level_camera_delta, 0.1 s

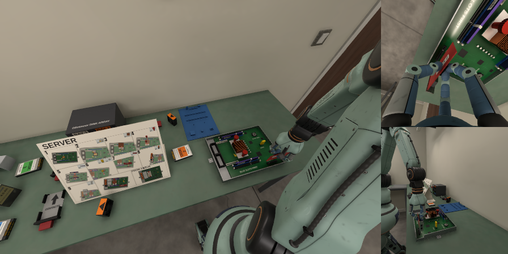R 403 598 306, 2 100 3, -29 -2 96, 2, tips 0 -12 145, 4 6 145, -5 6 143. Base. Camera 695, 0 79 61, 100 0 0

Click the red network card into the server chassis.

R501510499500500499546t500535473i463475452m536477458 B500500500
